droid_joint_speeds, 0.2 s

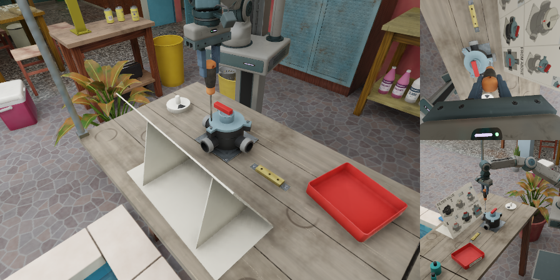R joints -4 57 53 46 -42 91 -31, 676 253 289, 0 0 -100, 94 -34 0, 30. Torso joints 593. Camera 1201 613 581, -63 -44 -65, -55 83 -3

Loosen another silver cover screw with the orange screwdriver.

[-0.08, -0.06, -0.25, -0.03, 0.21, -0.05, 2.20, 0.82, -0.002]
